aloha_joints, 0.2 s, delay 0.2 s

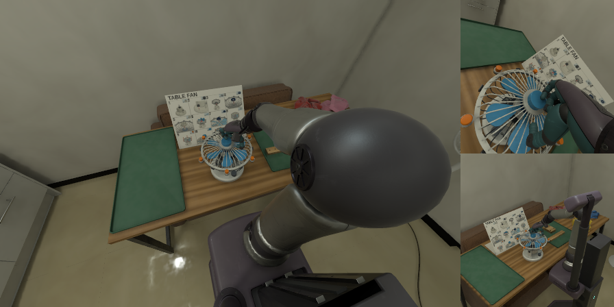R joints 25 -2 9 122 45 41 -78, 432 -7 210, 2 1 -100, 85 52 2, 32, tips 15 14 108, 16 78 105, 6 44 74, -10 40 66, -21 39 59. Torso joints 629. Base. Camera 11 131 708, 59 -18 -79, -30 -95 0
[0.444, -0.028, 0.156, 2.138, 0.790, 0.708, -1.368, 0.34, 0.015, 0.014, 0.108, 0.016, 0.078, 0.105, 0.006, 0.044, 0.074, -0.010, 0.040, 0.066, -0.021, 0.039, 0.059, 0.629, 0.000, 0.000, 0.000]

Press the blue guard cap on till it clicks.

[0.442, -0.027, 0.161, 2.132, 0.748, 0.716, -1.330, 0.41, 0.015, 0.009, 0.116, 0.015, 0.091, 0.123, 0.006, 0.044, 0.074, -0.010, 0.040, 0.066, -0.021, 0.039, 0.059, 0.628, 0.000, 0.000, 0.000]
